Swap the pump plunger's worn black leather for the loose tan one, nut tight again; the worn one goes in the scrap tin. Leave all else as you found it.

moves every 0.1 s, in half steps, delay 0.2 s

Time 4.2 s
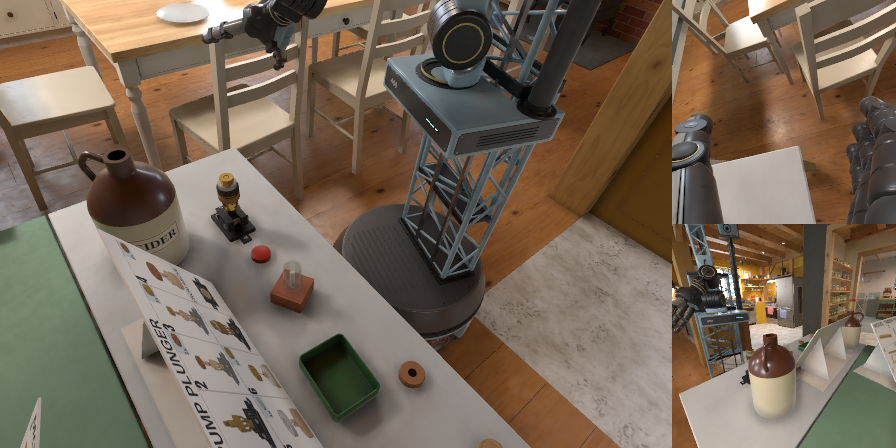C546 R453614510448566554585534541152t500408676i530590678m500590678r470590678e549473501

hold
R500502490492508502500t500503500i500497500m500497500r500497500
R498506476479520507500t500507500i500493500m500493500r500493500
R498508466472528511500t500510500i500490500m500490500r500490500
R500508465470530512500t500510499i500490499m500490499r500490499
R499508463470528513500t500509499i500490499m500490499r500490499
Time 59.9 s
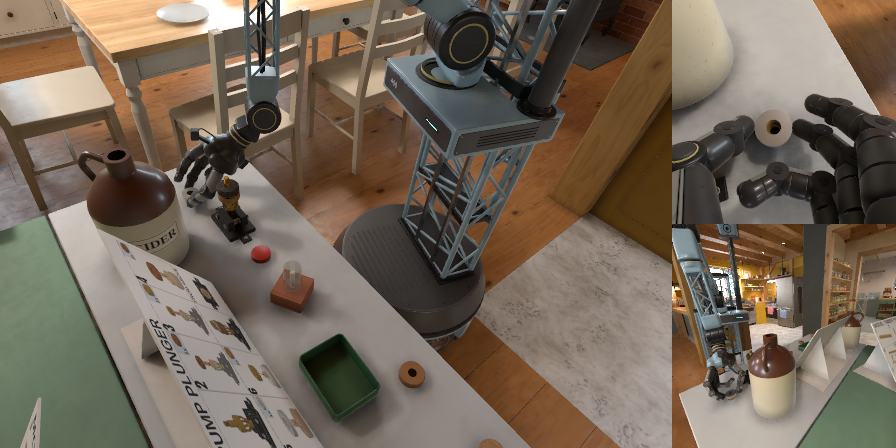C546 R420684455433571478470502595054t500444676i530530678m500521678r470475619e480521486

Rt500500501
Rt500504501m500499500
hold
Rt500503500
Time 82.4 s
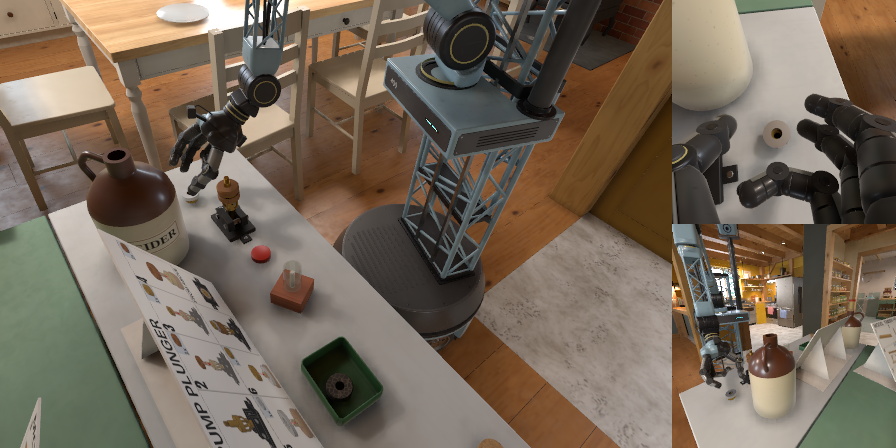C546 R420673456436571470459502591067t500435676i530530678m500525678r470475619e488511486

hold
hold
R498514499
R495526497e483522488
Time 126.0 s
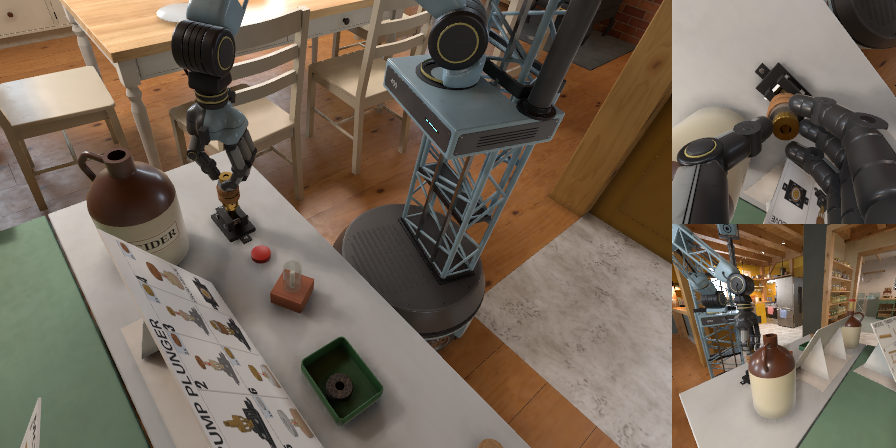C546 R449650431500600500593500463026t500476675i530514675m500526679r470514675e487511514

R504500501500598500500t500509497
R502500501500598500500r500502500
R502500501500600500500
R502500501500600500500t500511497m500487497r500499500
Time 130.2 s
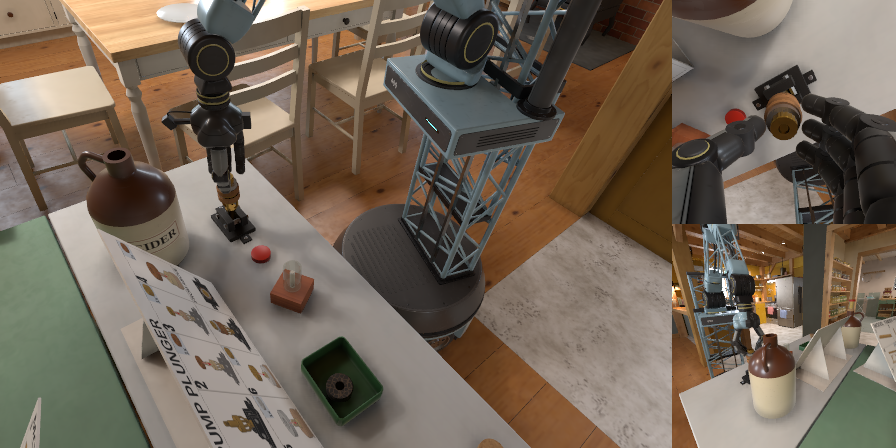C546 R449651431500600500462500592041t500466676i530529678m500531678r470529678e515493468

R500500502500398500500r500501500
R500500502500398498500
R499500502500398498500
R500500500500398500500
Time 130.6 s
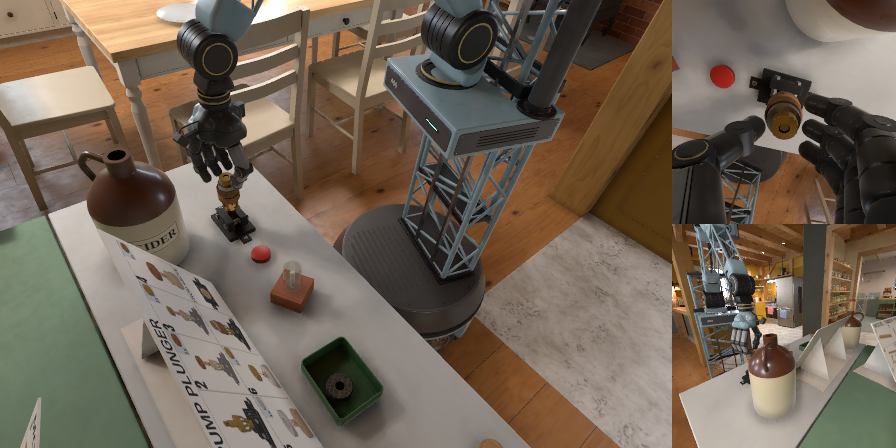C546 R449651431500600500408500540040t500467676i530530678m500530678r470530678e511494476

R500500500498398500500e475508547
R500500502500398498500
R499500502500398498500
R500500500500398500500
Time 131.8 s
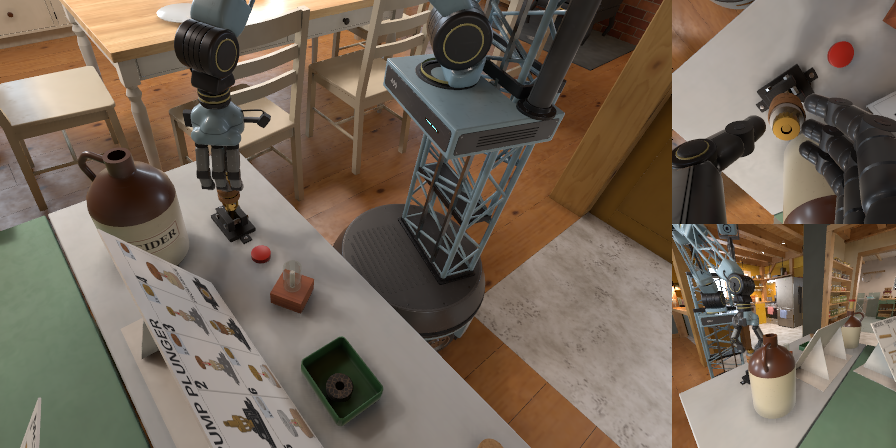C546 R449650431500600500529500404040t500467676i530530678m500530678r470530678e495503502

R500500500500402500500
R501502498500404500500e472534544
R500502500500406500500
R500500500500406500500
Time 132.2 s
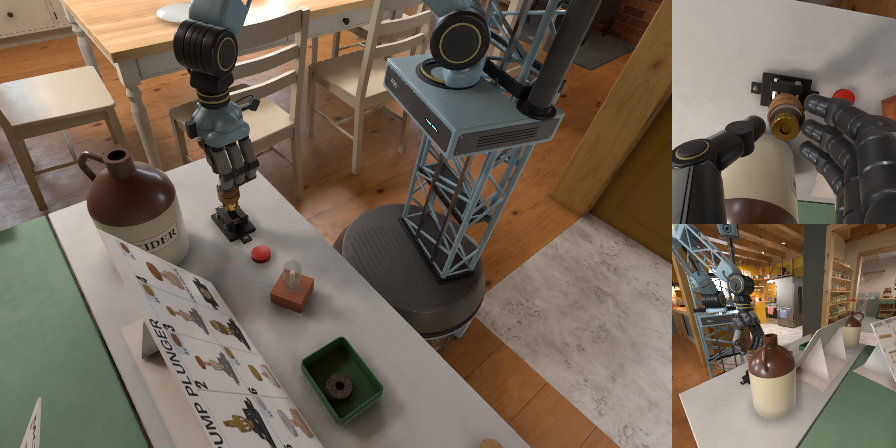C546 R449650431500600500580500440040t500467676i530530678m500530678r470530678e489509512

R500500498500406498500
R500500500500406498500
R500500500500406500500e474540537
R501500498500408500500
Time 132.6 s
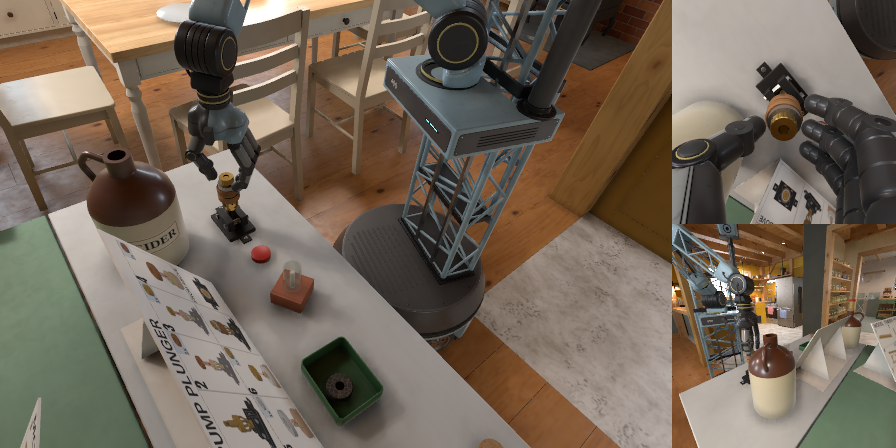C546 R449651431500600500599500515040t500467676i530530678m500530678r470530678e483516520

R500502498500410500500
R500500500500434500500
R502500501500470500500
hold
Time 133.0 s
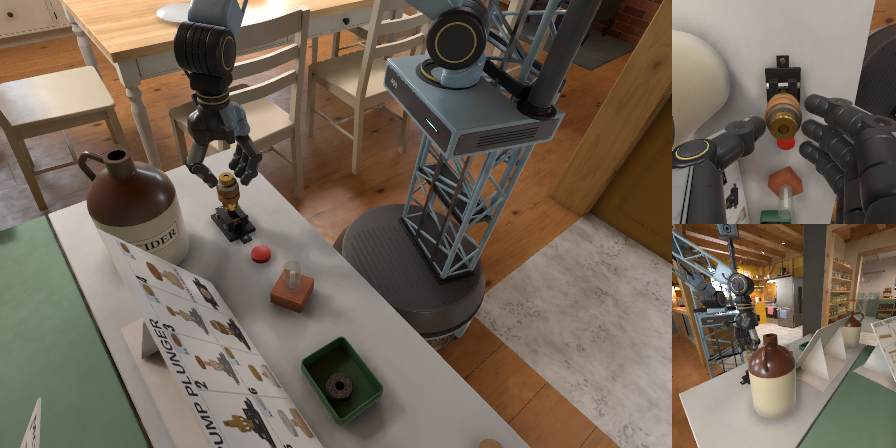C546 R449651431500600500574500567040t500467676i530530678m500530678r470530678e479524526

R500500500500500500500
hold
Rm500499500
Rt500504500i500497500m500496500r500497500
Rt500505500i500496500m500494500r500495500
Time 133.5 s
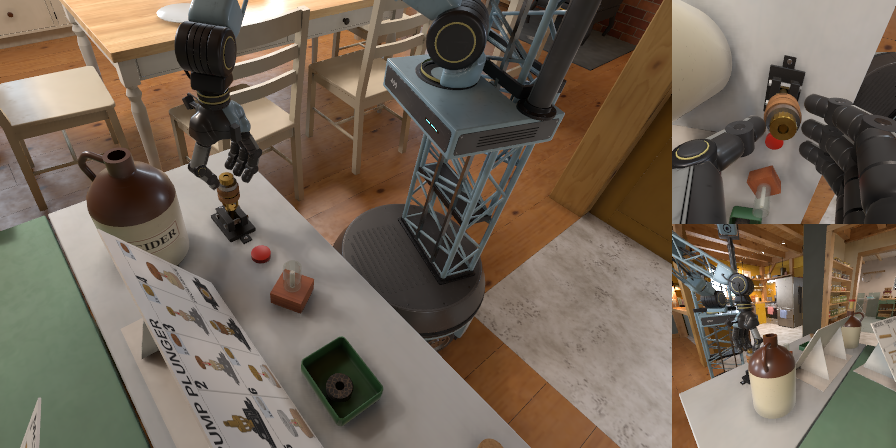C546 R449650431500600500569500572040t500467676i530530678m500530678r470530678e479524526

Rt500505500i500496500m500494500
R500500500500502500500t500505500i500496500m500494500r500496500
Rt500505500i500496500r500496500
R500500500500502500500t500500499i500496500m500499499r500496500
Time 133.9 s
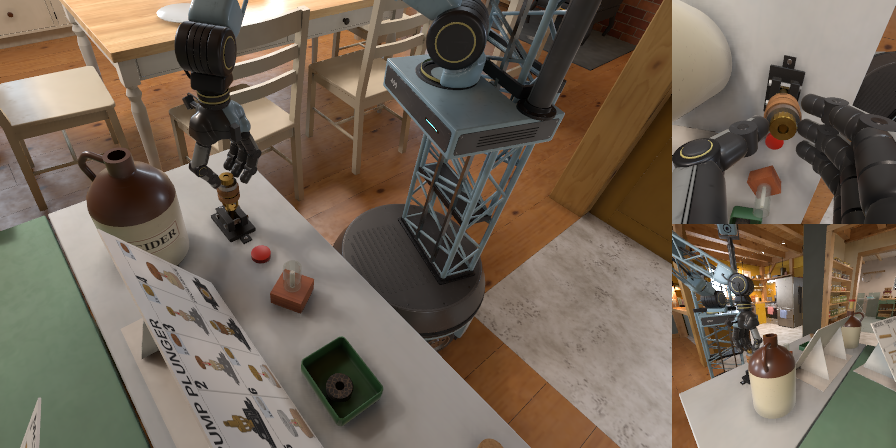C546 R449650431500600500570500571028t500472676i530525678m500524679r470525678e479524526

R500500500500504500500t500506498i500498500m500495499r500498500
R500500500500508500500t500517494i500494498m500490497r500494498
R500500500500530500500t500526490i500490496m500485495r500490496
R500500500500564500500m500484494r500490496e512478483
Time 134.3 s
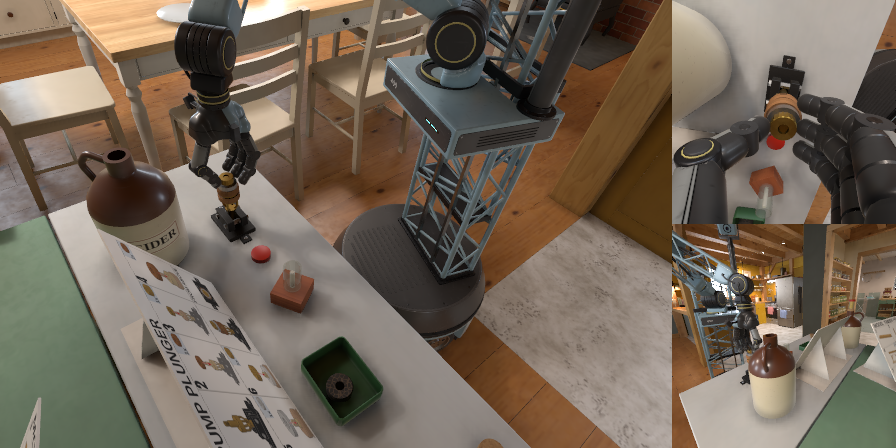C546 R449651431500600500574500567026t500475675i530520677m500524679r470520677e479523526

R502500501500586500500t500522491i500494498m500482494r500494498
R503500503500592500500t500519493i500499500m500482495r500499500
R503500503500590500500t500515494i500502501m500485496r500502501
R503500503500562500500t500513496i500503502m500487497r500503502e516476480
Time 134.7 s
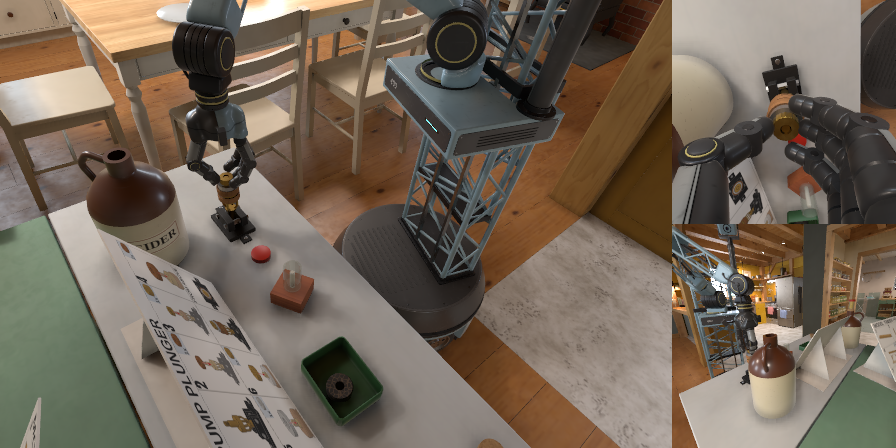C546 R449651431500600500599500513025t500477675i530513674m500525679r470512674e483518521

R502500501500526502500t500511497i500503502r500504502
R502500501t500510497i500503501
Rt500508497i500503501m500489497r500503501
Rt500507498m500491498
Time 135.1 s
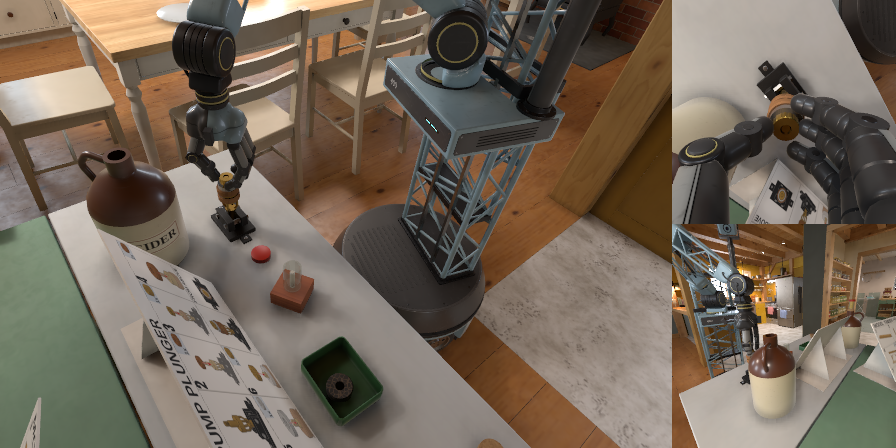C546 R449651431500600500600500494026t500476676i530516676m500525679r470516676e485514518

Rt500503499i500499500m500496499r500501500
R502500501500502500500t500501500m500501500r500499500
R502500501500504500500t500500499i500499500
R500502502500508500500i500501500m500501500r500500499
R500502500500536500500t500500499m500501500r500501500
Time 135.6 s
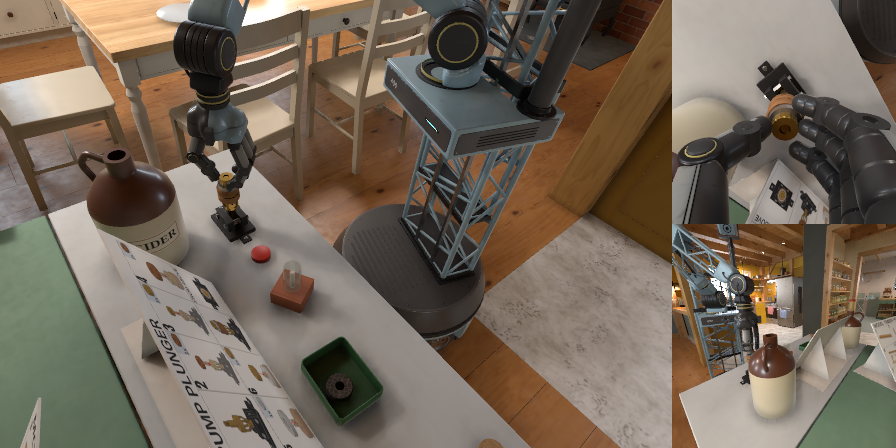C546 R449651431500600500600500492029t500474676i530517676m500527679r470517676e485514517

R500500500500572500500t500498500i500503500m500503500r500503500
R502498500500592500500t500494500i500508500m500506499r500508500e522470466
R502498501500596500500t500491500i500511501r500511501
R500500502500596500500t500494500i500509501m500502499r500510501
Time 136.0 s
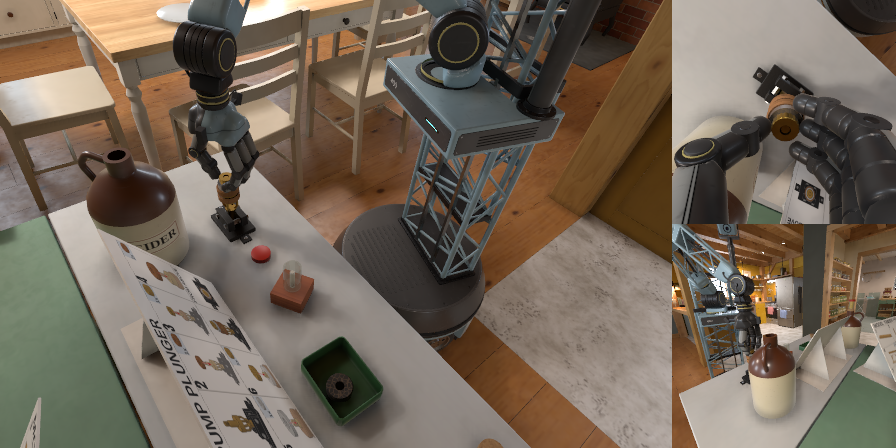C546 R449651431500600500587500450034t500472676i530520676m500530679r470520676e488510512

R500500500500596500500t500498500i500506501m500499500r500506502
R500500500500596500500r500503501
R500498500500596502500e525476461
R502498500500598502500r500501500
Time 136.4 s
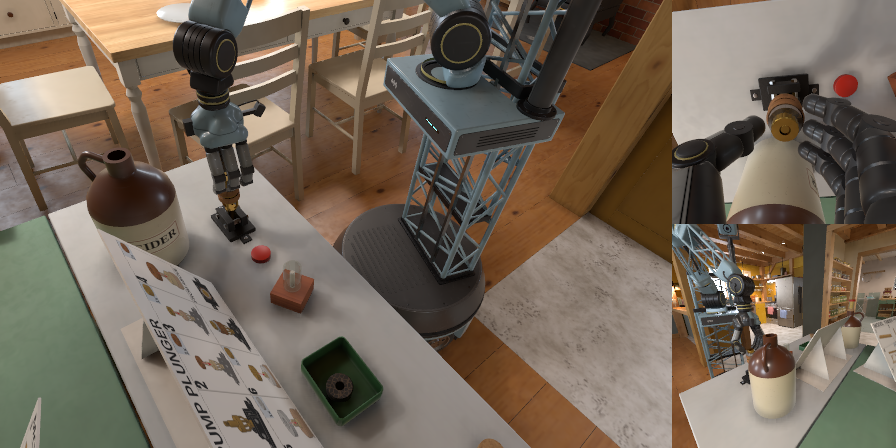C546 R449651431500600500532500405041t500467676i530529678m500531678r470530678e494503503

R502500500500600500500
R500500500500600500500
R500500500500600500500
R500500500500600500500
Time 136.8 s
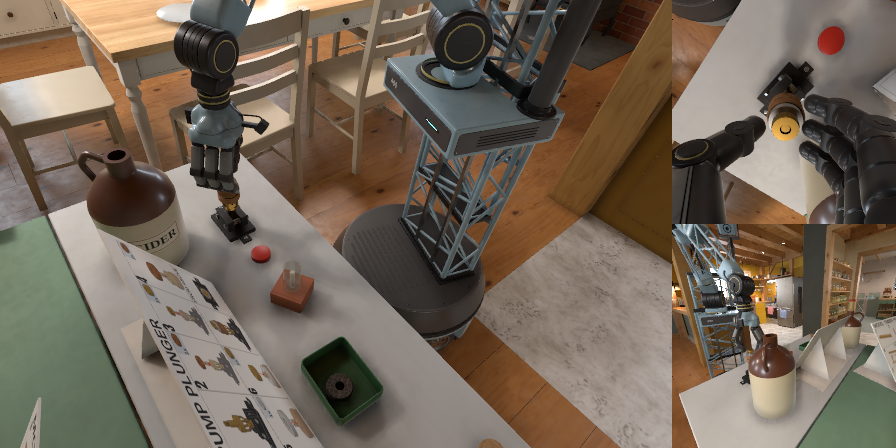C546 R449651431500600500452500412040t500467676i530530678m500531678r470530678e499499494

R500500502500584500500
R500500500500546500500
hold
hold
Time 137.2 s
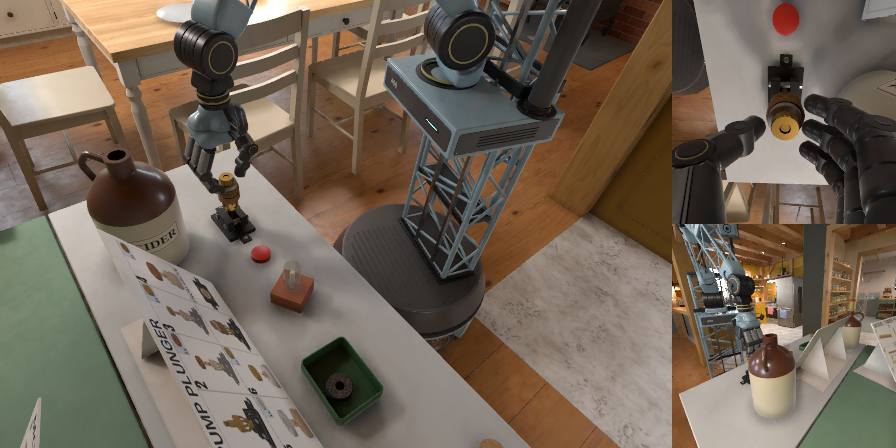C546 R449651431500600500416500446040t500467676i530530678m500531678r470530678e504496487

Rt500506500m500494500
Rt500510500m500490500
Rm500490500
Rm500490499
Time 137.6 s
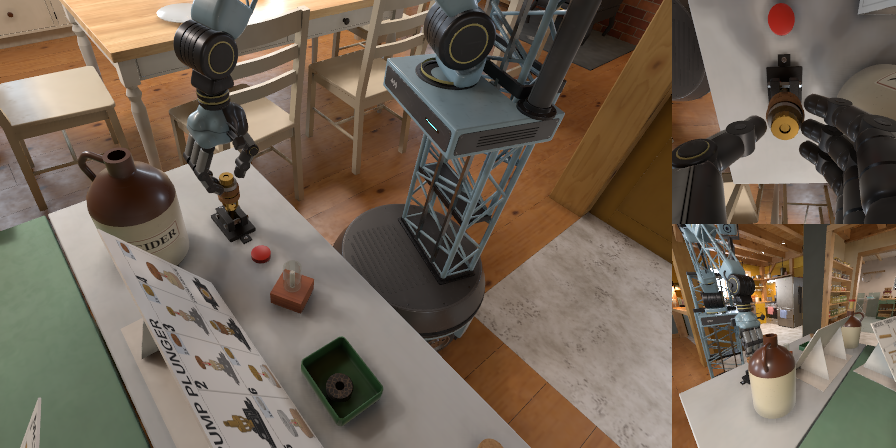C546 R449651431500600500416500445029t500473676i530530678m500525679r470530678e504496487

Rt500506500m500489498
Rt500509499m500487497
Rt500512498m500486496
Rt500514497m500485495
Rt500515495m500484494
Rt500516494m500484495
hold
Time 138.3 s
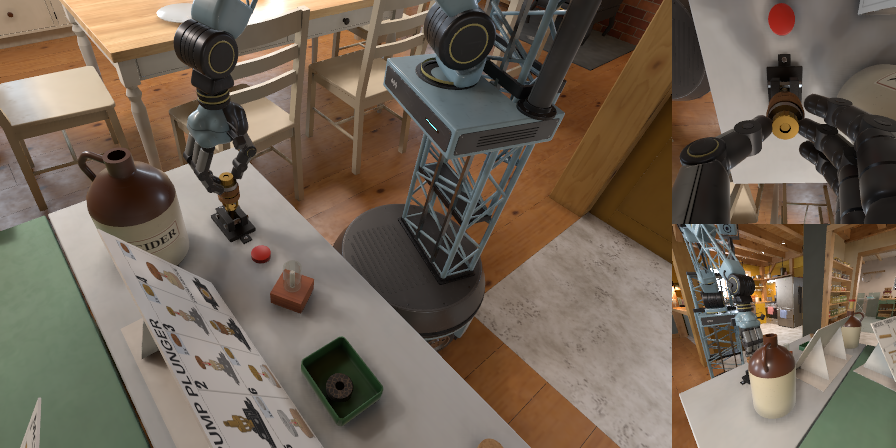C546 R449651432500600500416500445026t500477677i530530678m500525680r470530678e504496487

hold
R500500498500518500500
R500500498500542500500e507496486
R500500498500570502500
R498500499500592500500
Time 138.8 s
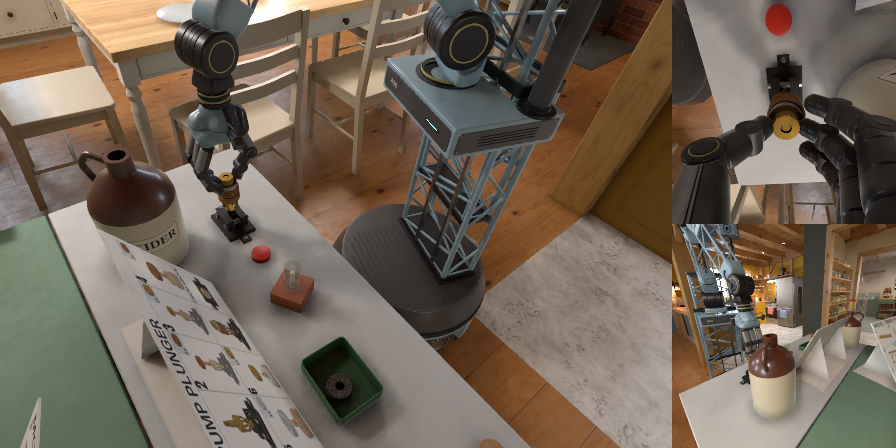C546 R449651432500600500410500457025t500477677i530530678m500526680r470530678e505496486

R498500499500602500500
R498500499500602500500
R498500499500602500500e522496462
R498500500502604500500
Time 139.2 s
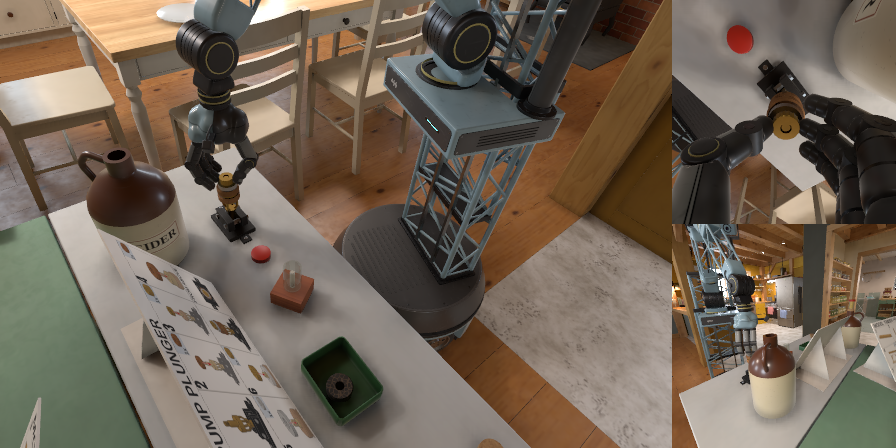C546 R450651431500600500403500526026t500477677i530530678m500526680r470531678e509494478

R496500501502604500500
R496500501500604502500
R497500503500604502500e520498464
R499500502500604500500
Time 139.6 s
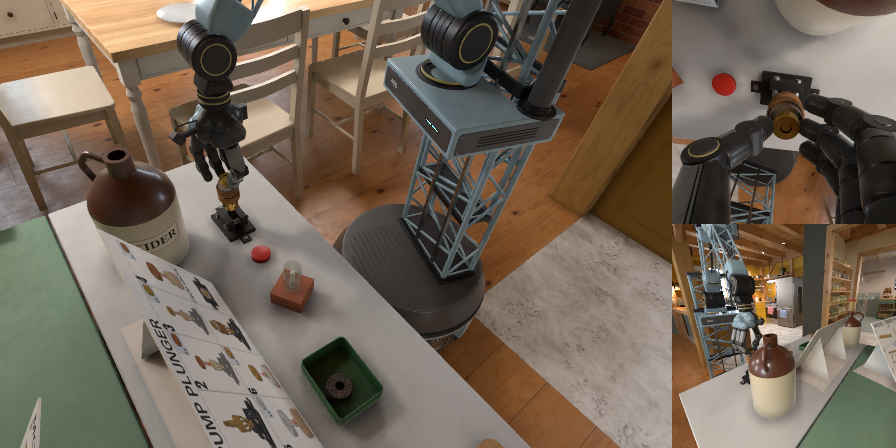C546 R450651431500600500456500590026t500477677i530530678m500526680r470531678e514494469

R497500503500604500500
R499502504500604500500
R499502504500602500500
R499502504500602500500
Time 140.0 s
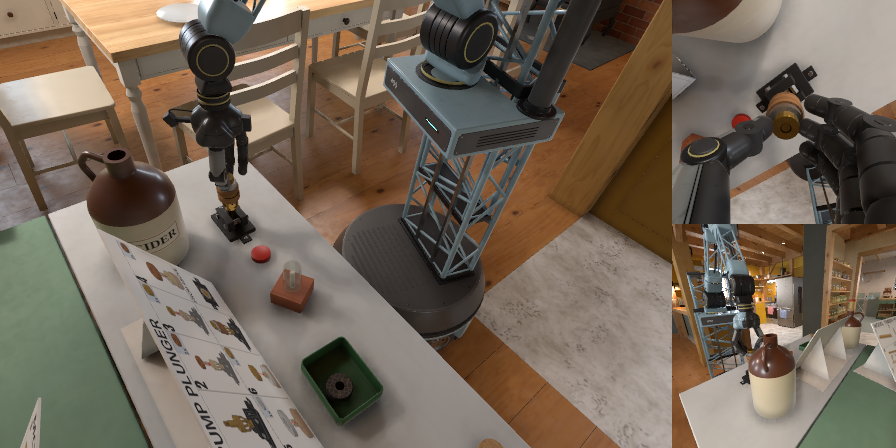C546 R449651431500600500530500595025t500476677i530530678m500525680r470531678e519494461

R501502504502604500500e520506462
R501502504502604500500
R501502504500596500500
R503502503500570500500e524510457
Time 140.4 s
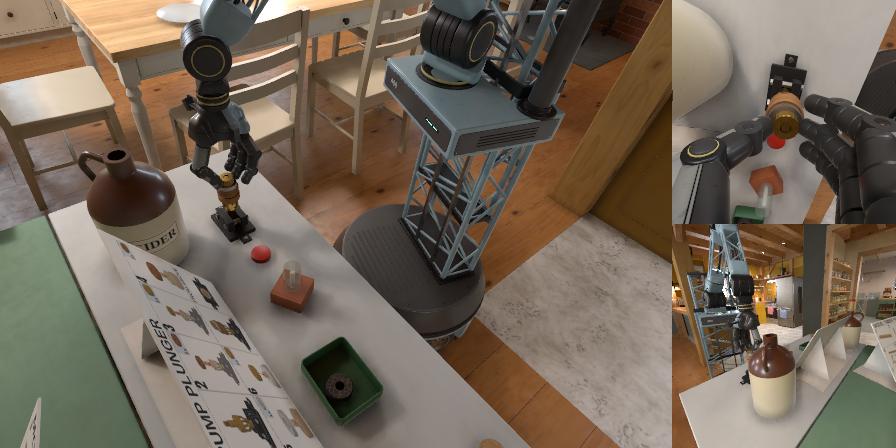C546 R449651431500600500587500549025t500476677i530530678m500525680r470531678e523495453

R503502505500546500500e531516441
R503502503500536500500e540524426
R503502503500536500500e544532417
R503502503502536500500e548542410
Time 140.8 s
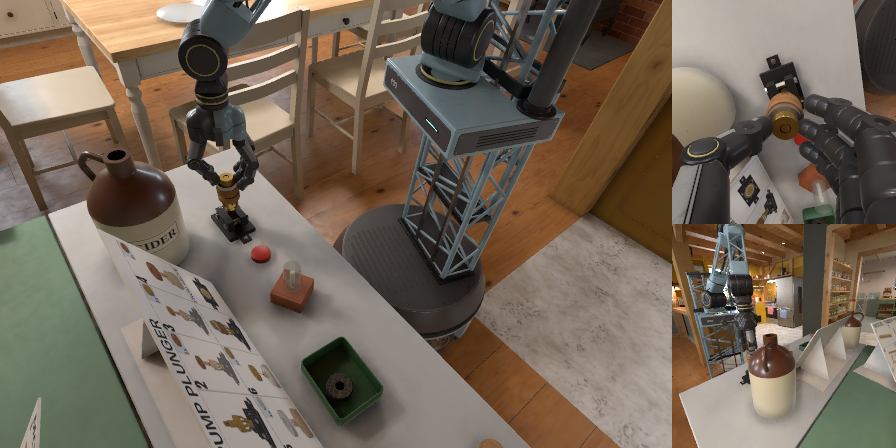C546 R449651431501600500599500516025t500476677i530530678m500525679r470531678e529499441

R505502503502536501500e550554401
R505502503502534501500e554568392
R502502501500526500500e543560415
hold
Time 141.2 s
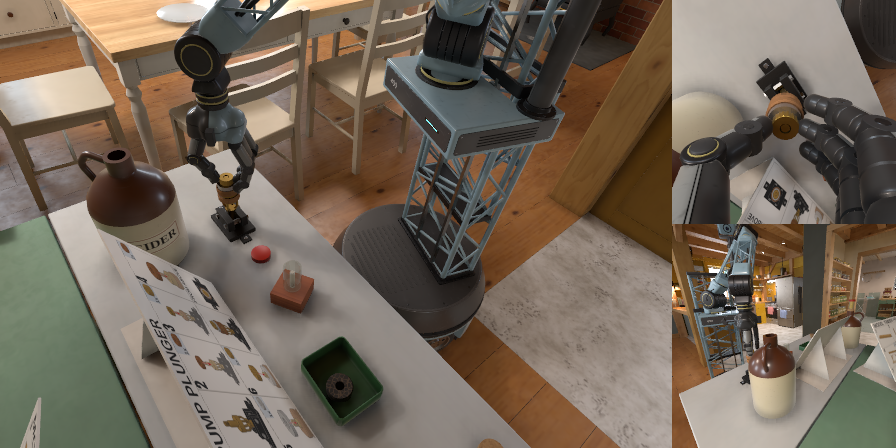C546 R449651431500600500600500493025t500476677i530530678m500525679r470531678e539509421

hold
hold
R505502503502508500500e518530465
R505502503502518500500e533564432
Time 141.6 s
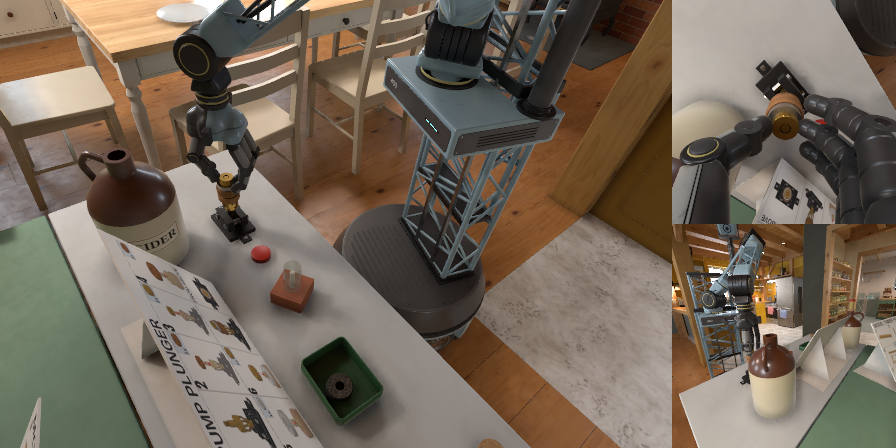C546 R449651431500600500599500488025t500476677i530530678m500525679r470531678e541513417

R505502503502520500500e539588416
R504502501500518502500e537592423
R503504503500514500500e526580440
R503504503500510500500e516566457
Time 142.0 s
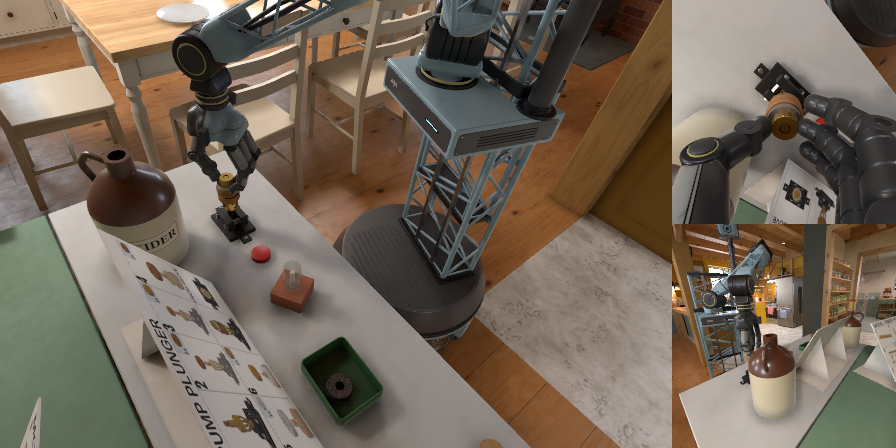C546 R449651431500600500597500475025t500476677i530530678m500525679r470531678e548529402

R503504503500508500500e516560463
R504502501500506500500t500502499e516560465
R502502501500506500500t500503498e514564466
R501504506502508500500t500505497e509582463
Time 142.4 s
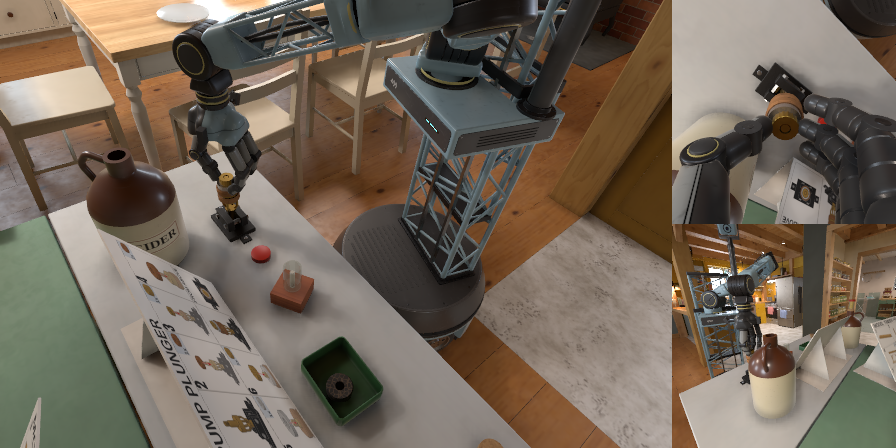C546 R449651431501600500595499469026t500474677i530530678m500524679r470531678e551542394

R500504510502510500500t500509496e510610456
R498504511500510500500t500513495e506624459
R498502507500508500500t500515495m500486496e504628466
R500500500e507628471
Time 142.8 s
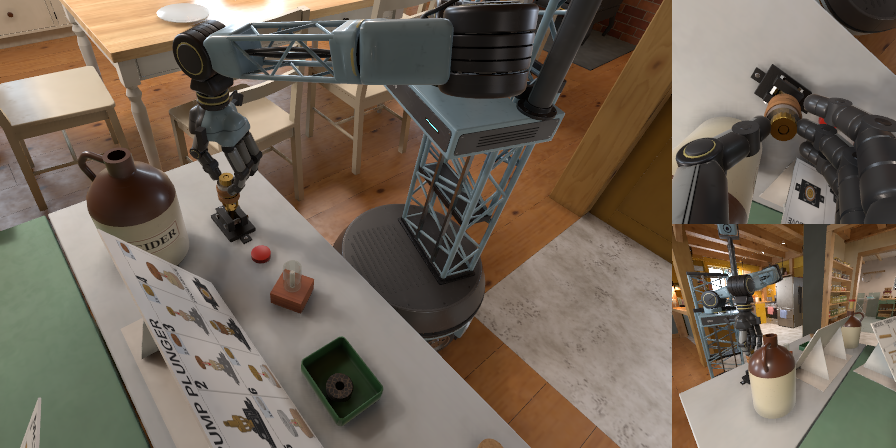C546 R449651432501600500593499462026t500475676i530530678m500524679r470531678e554562386

R501500498500502502500e503630481
R501502498t500502500e496630491
R501502498t500504500e495596495
R500500498500502500500t500507500
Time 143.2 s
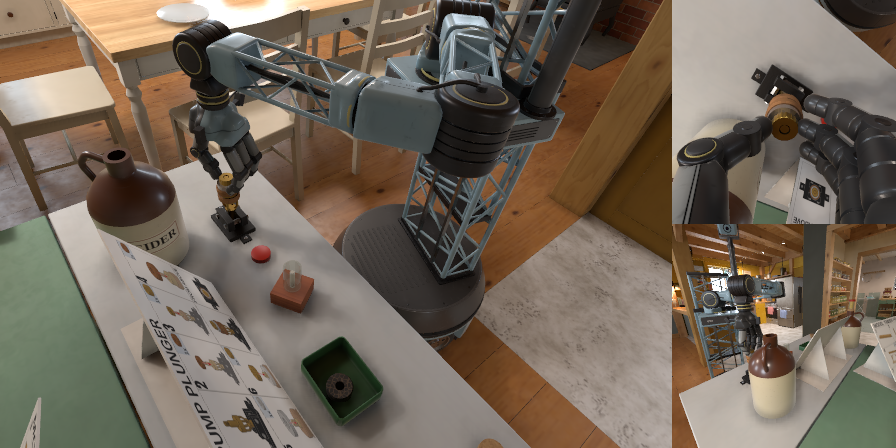C546 R449651432500600500592500461026t500475676i530530678m500524679r470531678e554589381

Rt500511499m500487496
Rt500514497m500488497
Rt500517495m500489497
hold
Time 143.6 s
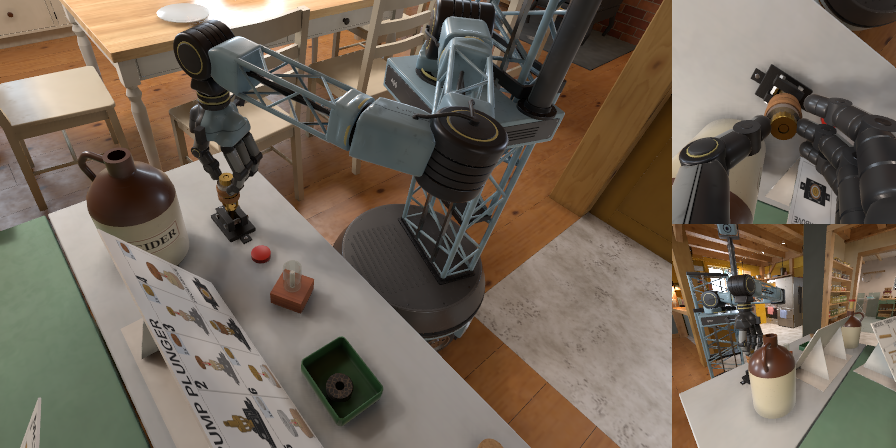C546 R449651431500600500592500460025t500475678i530530678m500523680r470531678e553594381

Rt500502498m500490497
Rt500500499m500495499
Rt500499500m500499500
Ri500501500m500501500r500501500
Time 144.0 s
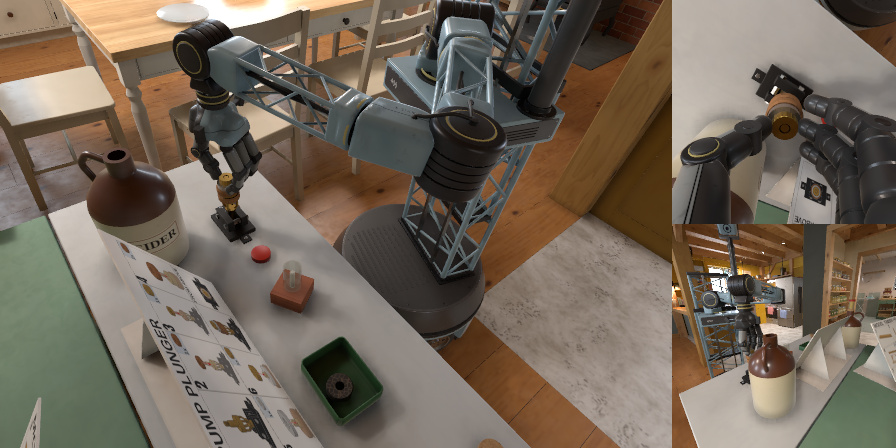C546 R449651431500600500592500460027t500474677i530530678m500524680r470531678e553594381

Rt500501500i500502500r500502500
Rt500499500m500501500r500502500
Rt500498500i500503500m500503500r500503500
Rt500494499i500506500m500507499r500506500
Rt500489498i500508500m500509498r500508500
Rt500492498m500506498r500505500
